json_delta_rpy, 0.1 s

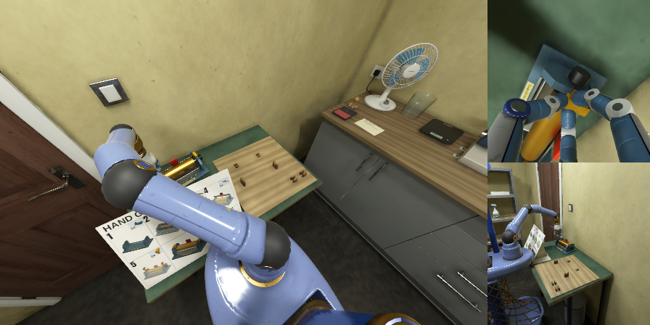R 592 214 125, 5 -2 -100, 99 14 5, 8, tips 0 -10 145, 12 6 146, -11 6 146. Base. Camera 5 110 748, 53 -34 -77, -54 -84 0

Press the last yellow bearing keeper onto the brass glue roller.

{"arm": {"position": {"x": -0.2, "y": -0.3, "z": -3.5}, "grip": 0.17}}
